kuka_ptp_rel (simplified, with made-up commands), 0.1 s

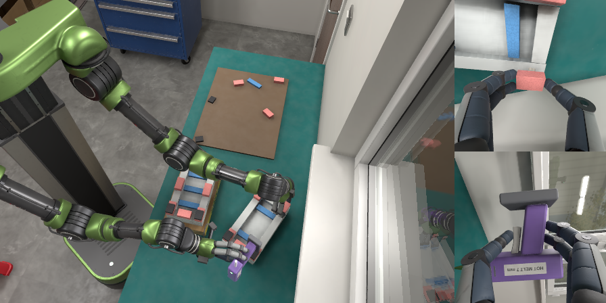R joints -31 30 81 -1 -61 2, 751 180 232, 87 50 0, 0 0 100, 48, tips 0 -36 146, 12 31 147, -12 27 147. L joints 16 42 61 -38 -86 -97, 720 467 90, 21 3 -98, -13 99 0, 43, tips 0 30 146, 12 -29 147, -12 -30 147. Torso joints 577. Base. Camera 913 -75 1302, -36 40 -84, 73 68 1

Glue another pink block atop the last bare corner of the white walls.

R: PTP_REL {A1 0.02, A2 -0.06, A3 0.12, A4 0.03, A5 -0.04, A6 -0.02}
R: GRIP(32.6)
L: PTP_REL {A1 -0.03, A2 -0.06, A3 0.15, A4 -0.02, A5 -0.08, A6 -0.03}
L: GRIP(40.9)
